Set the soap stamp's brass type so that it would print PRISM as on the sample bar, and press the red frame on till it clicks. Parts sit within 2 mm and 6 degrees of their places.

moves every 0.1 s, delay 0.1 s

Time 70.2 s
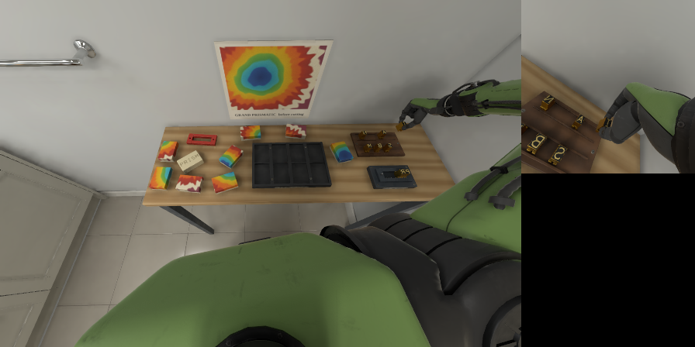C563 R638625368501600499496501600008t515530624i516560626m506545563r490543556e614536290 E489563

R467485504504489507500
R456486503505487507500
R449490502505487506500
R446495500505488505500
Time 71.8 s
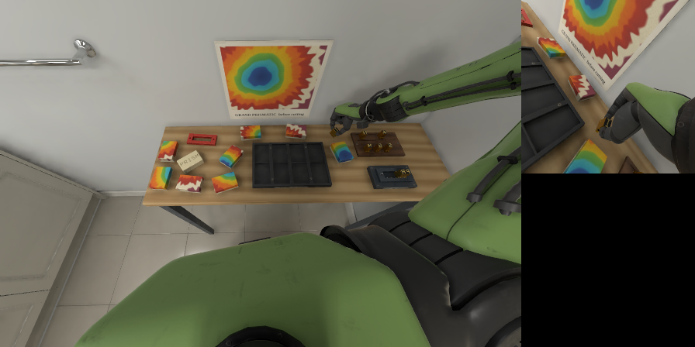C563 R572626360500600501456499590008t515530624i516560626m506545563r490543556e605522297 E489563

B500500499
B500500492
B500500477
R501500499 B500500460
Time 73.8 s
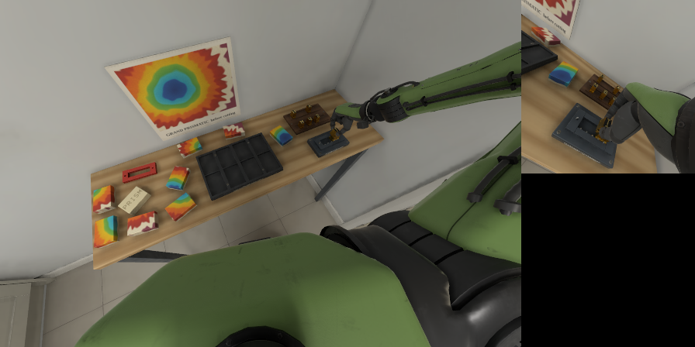C563 R572626360500600501456499590008t515530624i516560626m506545563r490543556e605522297 E489563

R499498501
R498497502t501512497i501489497
R498497502
R498498502
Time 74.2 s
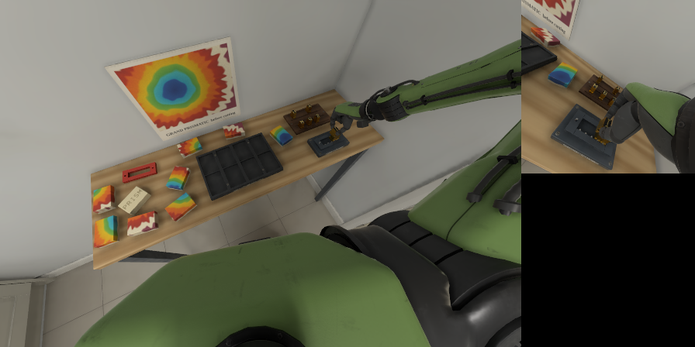C563 R571626361500600501456499590007t515530624i515561626m506545563r490543556e604522298 E489563

R499499501499500500500
hold
R500500500500500500500
hold
hold
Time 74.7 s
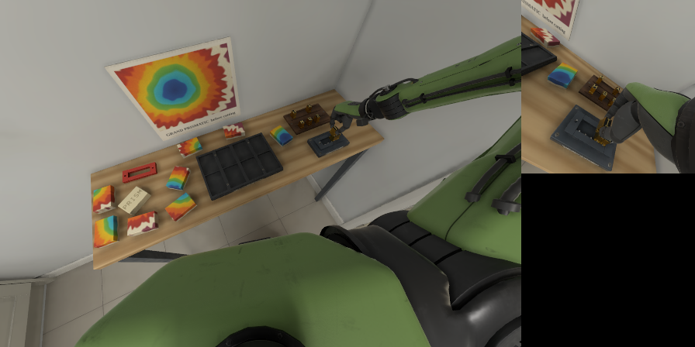C563 R571626361500600500456500590007t515531624i515561626m506545563r490543556e603521298 E489563

R499499499500499500500
hold
R500500499500499500500
hold
hold
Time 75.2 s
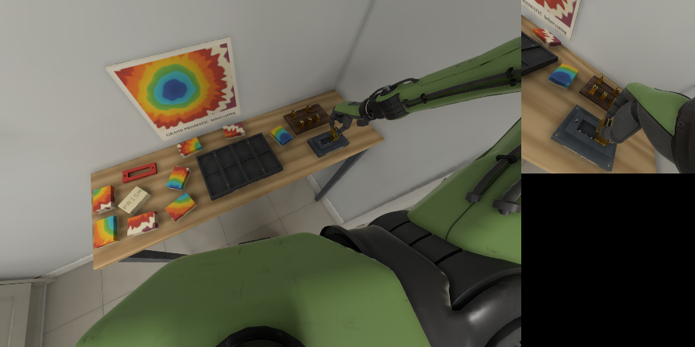C563 R571625361500600500455500589007t515531624i515561626m506545563r490543556e604521298 E489563

R500499500
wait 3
R500502500
R500509500e500509500
R499516500e500517500
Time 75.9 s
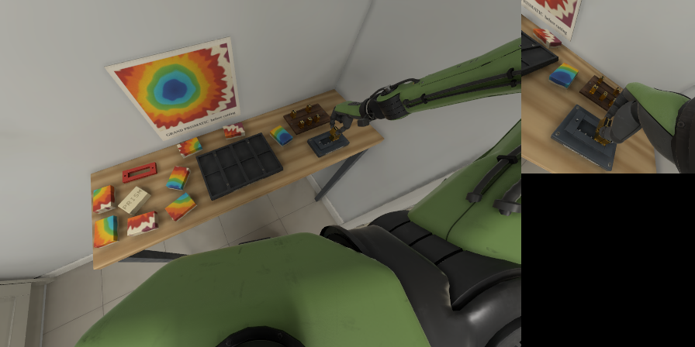C563 R571626361500600500455499589007t515531624i515561626m506545563r490543556e604522298 E489563

R499521500e499520501
R500519501e499520500
R500513501e500514500
hold
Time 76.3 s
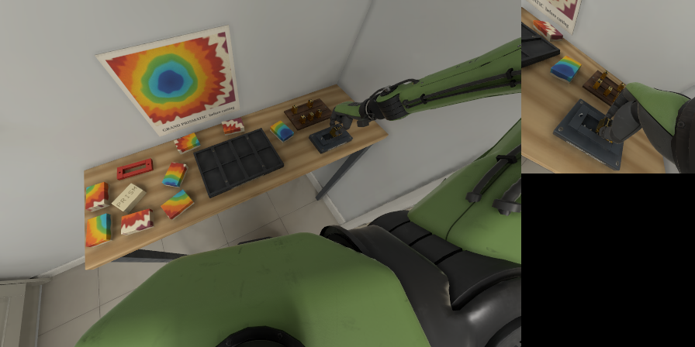C563 R571626361499600500455500589007t515531624i515561626m506545563r490543556e604522298 E489563

hold
hold
hold
hold
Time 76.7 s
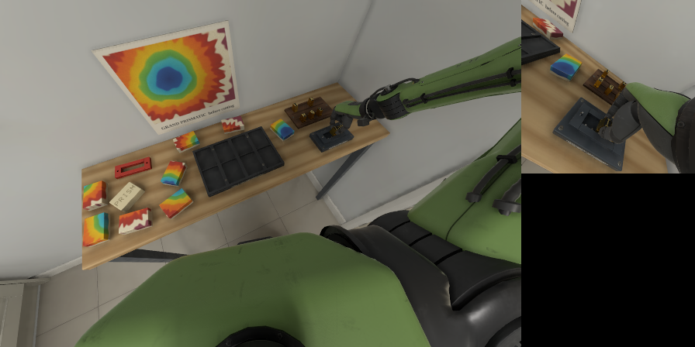C563 R571625361500600500455499589007t515531624i515561626m506545563r490543556e604521298 E489563

R499502499
R499505499e500505500
R500505500e500506500
Re500503500
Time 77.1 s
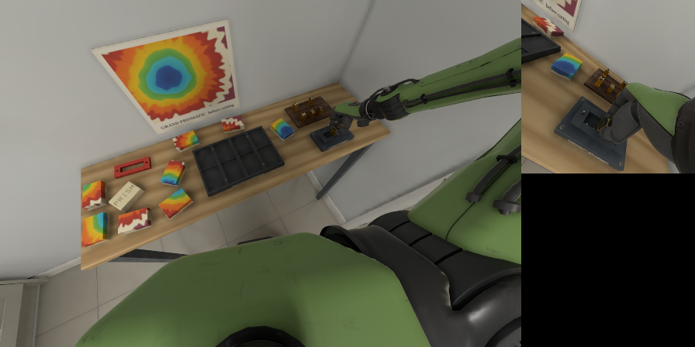C563 R571626361500600500455500589007t515531624i515561626m506545563r490543556e604521298 E489563

hold
hold
Rt501509497i502489496
Rt500504499i501496499
Rt500499500i500501500
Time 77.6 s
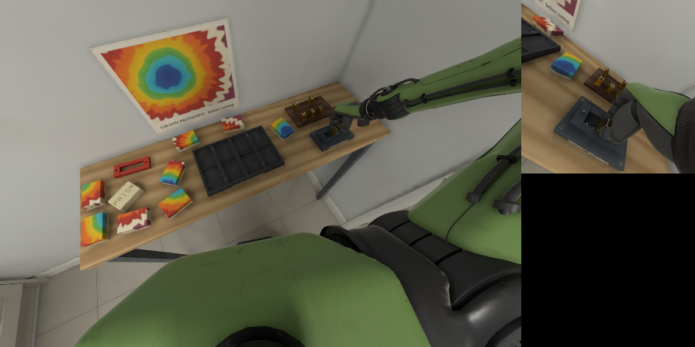C563 R571625361500600500455499589008t515530624i516561626m506545563r490543556e604521298 E489563

Rt500498500i499502500
Rt500497500i499503500
Rt500496500i499504500
Rt500494500i500508500m500499504r500499504
Rt500497500i500506499r500499505
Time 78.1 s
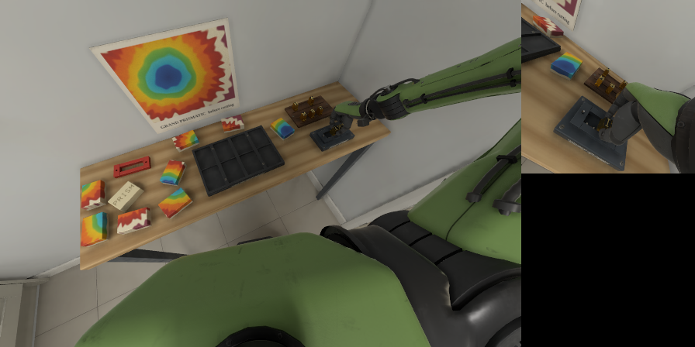C563 R571625361500600500455499589014t515526624i515565626m506545563r490543556e604521298 E489563

Ri500503499m500499508r500499505
Rr500499506
Rm500500503r500499505
Rm500500502
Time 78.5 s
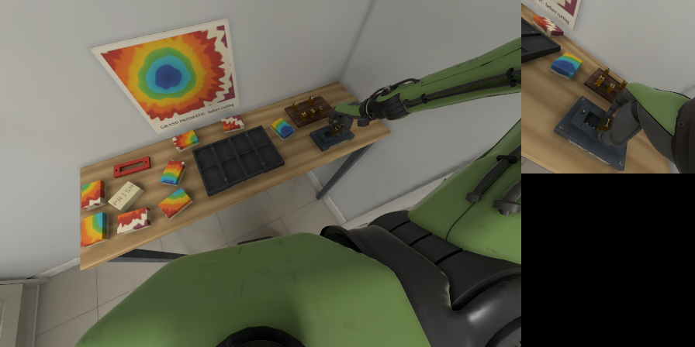C563 R571625361500600500455499589018t515524624i515570625m506543571r490541563e604521298 E489563

Rm500500502
Rr500500501
Rm500500502
R500497500501500502500
R500493499502499504500
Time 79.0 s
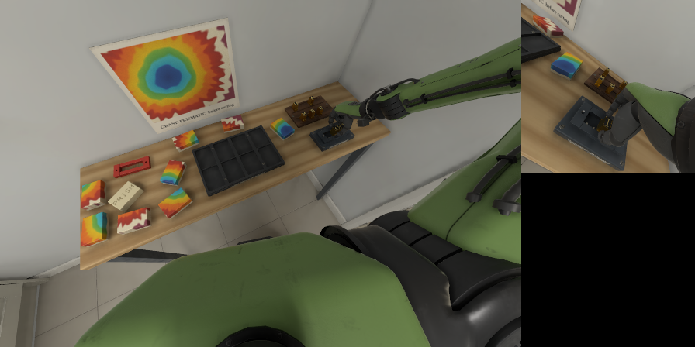C563 R571625361500600500455499589018t515524624i515570625m507543573r490540566e604521298 E489563

R500491499503499506500m500501501
R501490500503500507500
R504489505502501505500
R507486512502502502500
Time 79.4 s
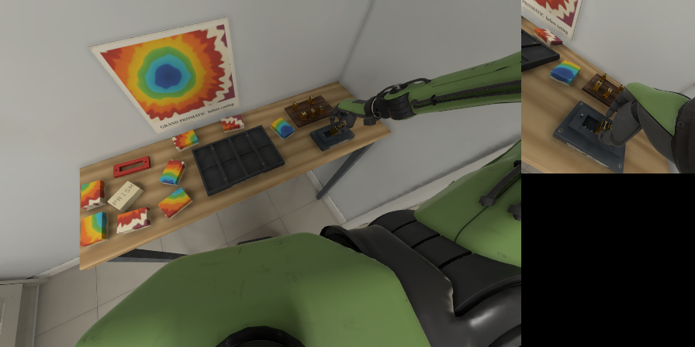C563 R571621361491599504455492589018t515524624i515570625m507544574r490540566e609523292 E489563

R513483520502503501500
R519480525502505500500
R527484525502507499500
R533491522501508498500
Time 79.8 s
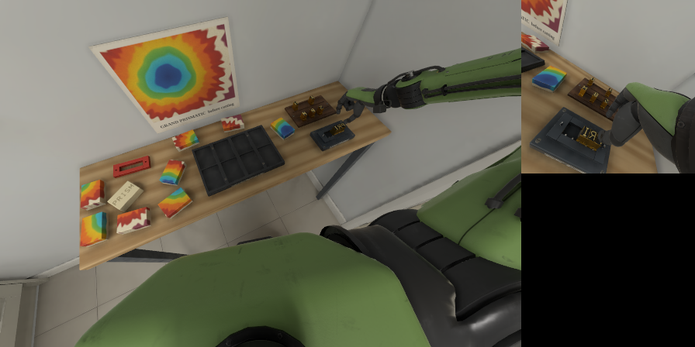C563 R578614370490599508460489591018t515524624i515570625m507544574r490540566e608521292 E489563

R535504514500509497500
R535514508499509496500
R529519501499508496500
R521517498499506496500
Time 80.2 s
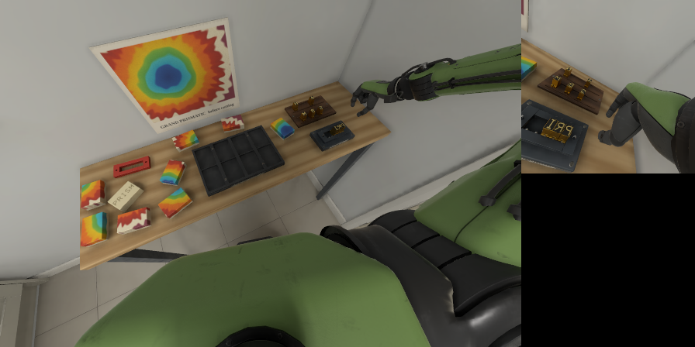C563 R593616375495600508471491595018t515524624i515570625m507544574r490540566e608524294 E489563

R512511498
R504504499
hold
R499500500500500500500
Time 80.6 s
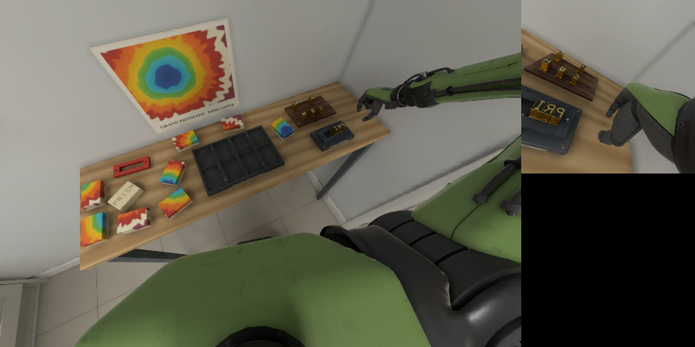C563 R598620375498600508475492596018t515524624i515570625m507544574r490540566e609526294 E489563

hold
B500500508
B500500524
R498500501 B500500543
B500500554
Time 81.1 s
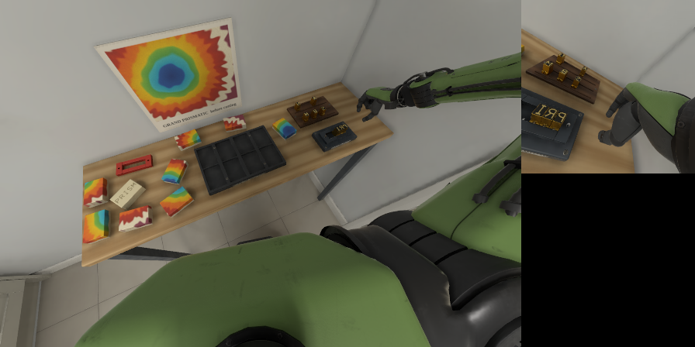C563 R597620375498600508475492596018t515524624i515570625m507544574r490540566e607526297 E489563

B500500555
R499500500 B500500547
B500500531
B500500513
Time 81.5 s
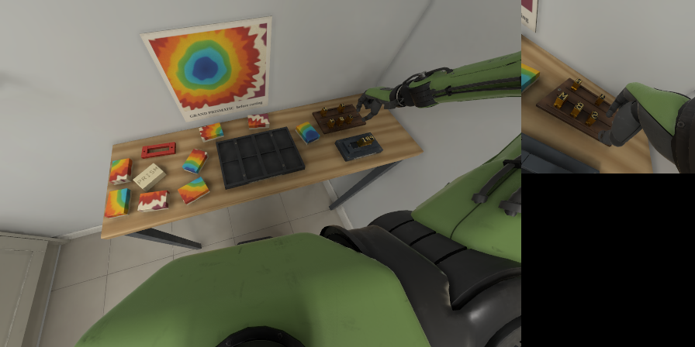C563 R597620375499600507475493596018t515524624i515570625m507544574r490540566e608526295 E489563

R502500499
hold
hold
hold
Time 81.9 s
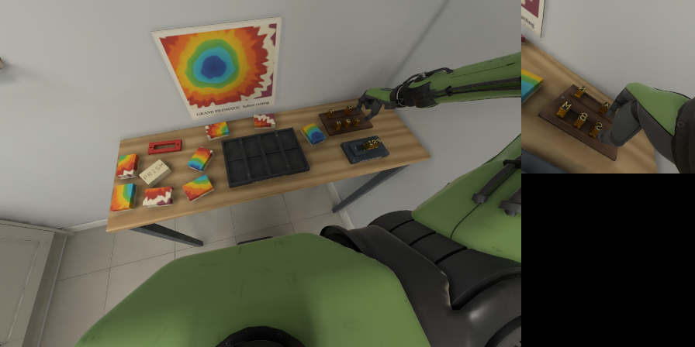C563 R597620375498600507475492596018t515524624i515570625m507544574r490540566e608526294 E489563

R496503500499500498500
R494507500499500497500
R495511500497500495500
R498513501497501495500
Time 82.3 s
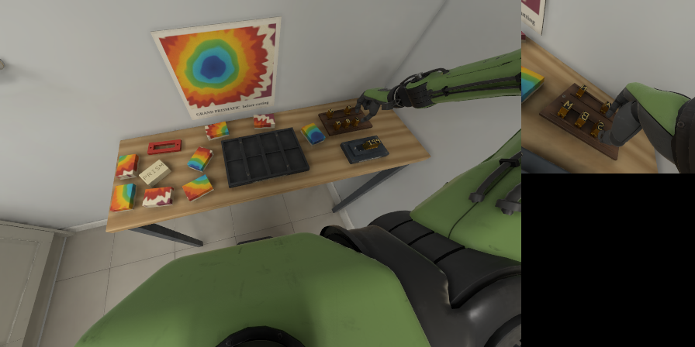C563 R596622375501600506475494597018t515524624i515570625m507544574r490540566e606525297 E489563

R499512501497501495500
R499510501498500496500
R499506500
hold
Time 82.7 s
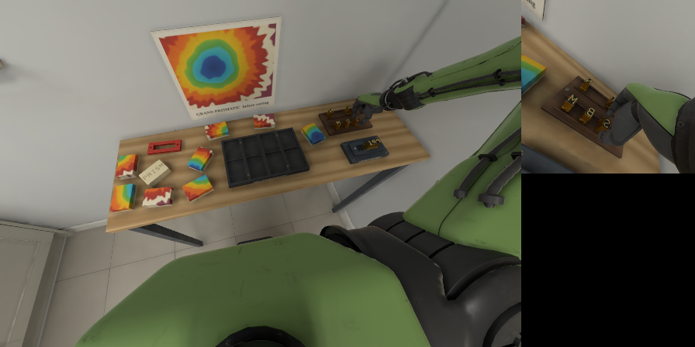C563 R596627375508600502475500597018t515524624i515570625m507544574r490540566e602525302 E489563

R500500500500500500500
hold
Rt500504500i500497500
Ri500496500
Rt500504500i500496500
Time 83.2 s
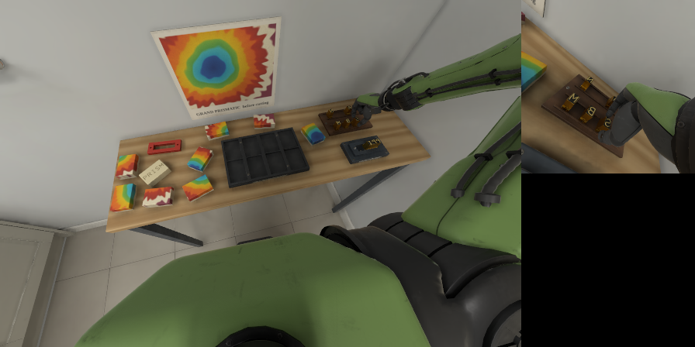C563 R596627375508600502475500597016t515526624i515569625m507544574r490540566e602525302 E489563

Rt500504500i500496500
Rt500504500i500496500
Rt500504500i500496500
Rt500504500i501495500
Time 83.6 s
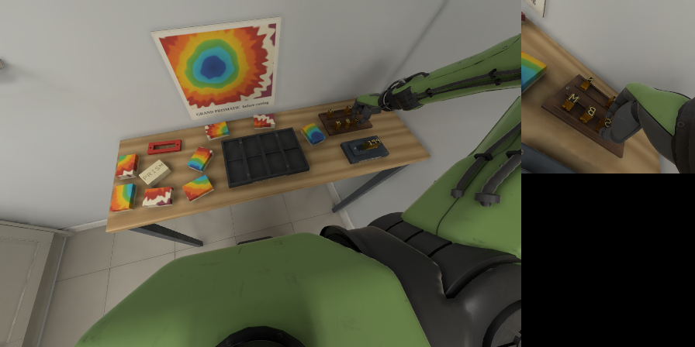C563 R596627375508600502475500597009t515530624i515565625m507544574r490540566e602525302 E489563

Rt500501500i500499500
Rt501505498i501495498m500500499r500500499
Rt501509497i501491497m500500497r500500497
Rt501511497i502489497
Rm500500497r500500497
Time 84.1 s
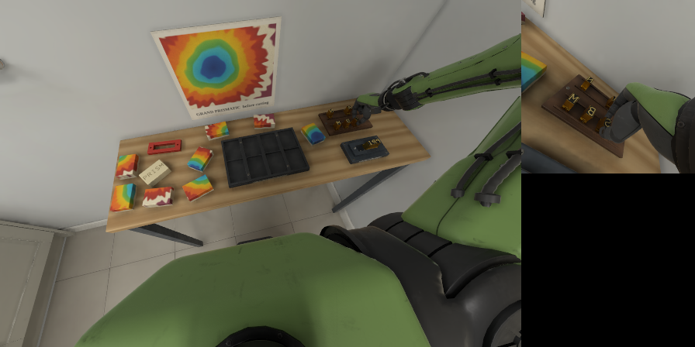C563 R596627375508600502475500597007t515532624i515562625m507544572r490541564e602525302 E489563

Rm500500497r500500497
Ri501490497m500500497
Rm500500497r500500497
hold
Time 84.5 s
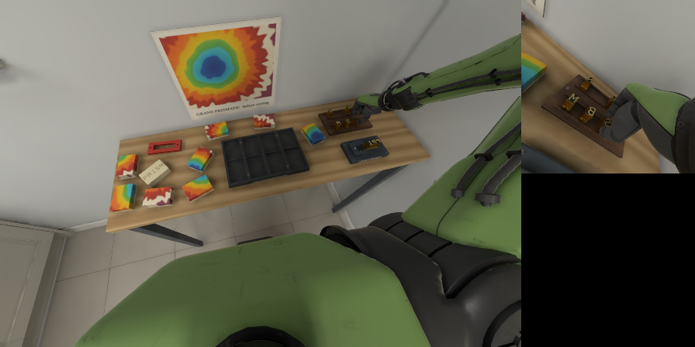C563 R596627375508600502475500597007t515532624i516562625m507544568r490541560e602525302 E489563

Rm500500497r500501497
hold
Rm500500497r500501498
hold
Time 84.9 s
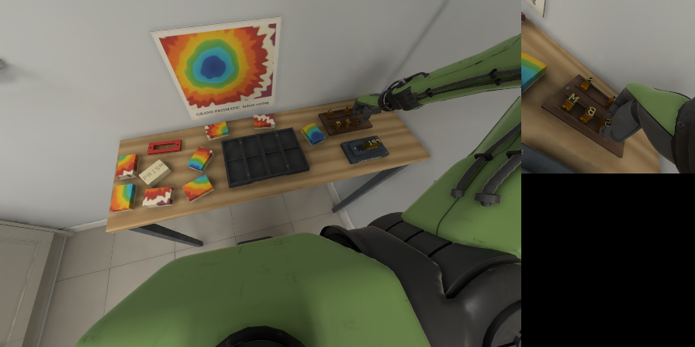C563 R596627375508600502475500597007t515532624i515562625m507544565r490542557e602525302 E489563

Rm500501498r500501499
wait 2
R500498500
R500491500e499492501
R500483500e499482501
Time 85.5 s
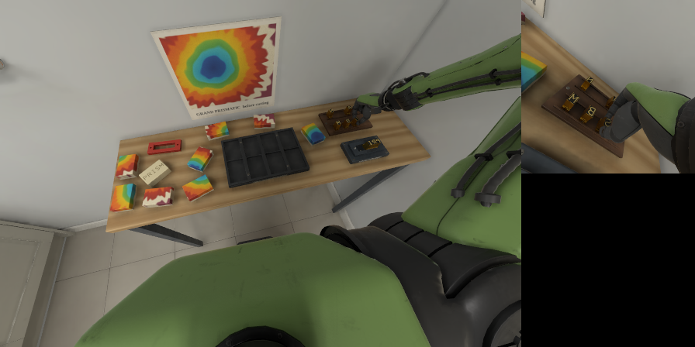C563 R596627375508600502475500597007t515532624i515562625m507545563r490543556e602524302 E489563

R499475500e500478499
R499472499e502477497
R500472499e502477497
R500475499e501478499
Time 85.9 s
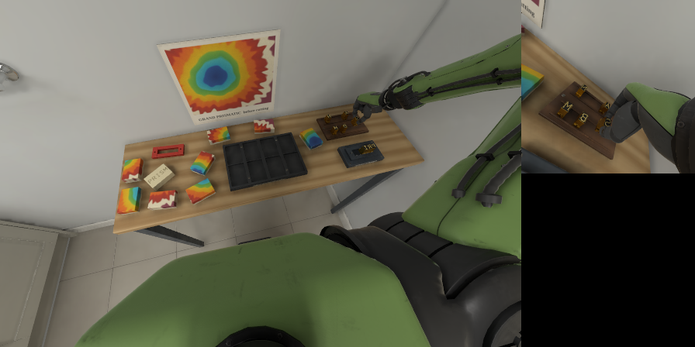C563 R596626375508600503475499597007t515532624i515562625m507545563r490543556e603524301 E489563

R500479499e499478501
R499485499e497482504
hold
hold
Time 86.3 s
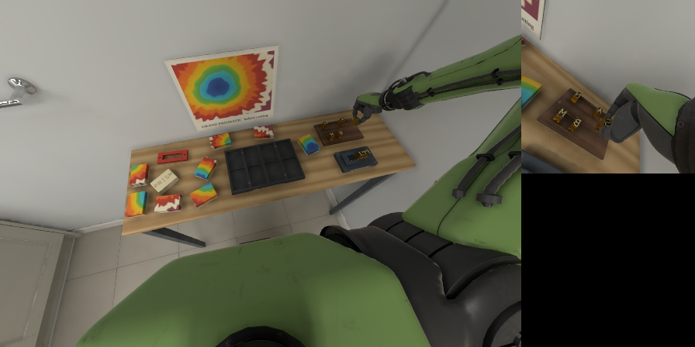C563 R596627375508600502475500597007t515532624i515562625m507545563r490543556e602525302 E489563

hold
hold
hold
B500500498
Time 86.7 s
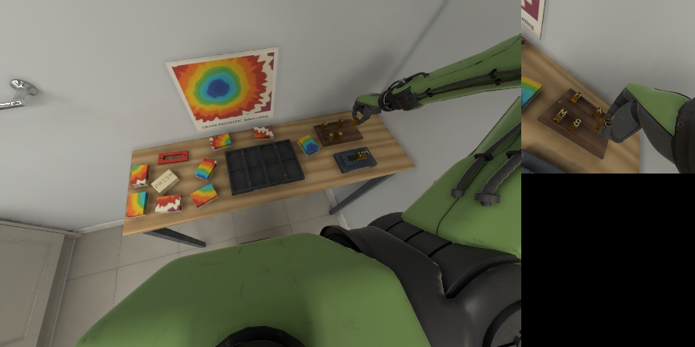C563 R596627375508600502475500597007t515532624i515562625m507545563r490543556e602525302 E489563

B500500486
B500500468
R502500499 B500500454
B500500452
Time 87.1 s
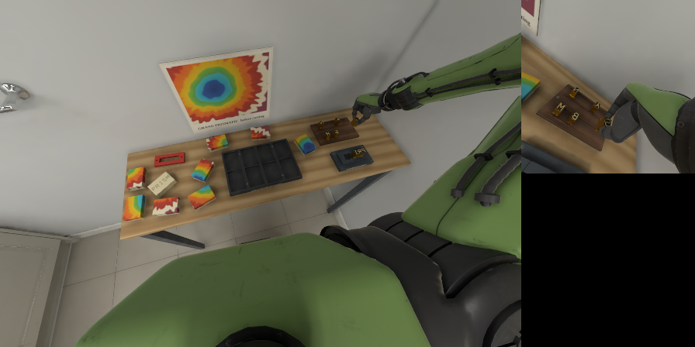C563 R596627375508600502475500597007t515532624i515562625m507545563r490543556e602525302 E489563

B500500460
B500500478
hold
R497499502
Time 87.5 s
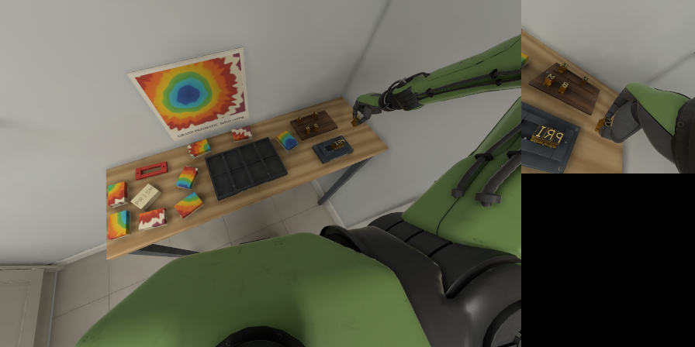C563 R596627375508600502475500597007t515532624i515562625m507545563r490543556e602525302 E489563

hold
R500500500
hold
hold
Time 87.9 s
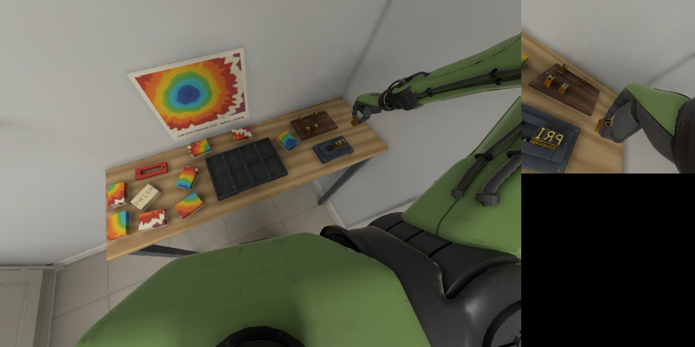C563 R596627375508600502475500597007t515532624i515562625m507545563r490543556e602525302 E489563

hold
R490502494500498500500
R480503487501496501500
R470500482502494501500
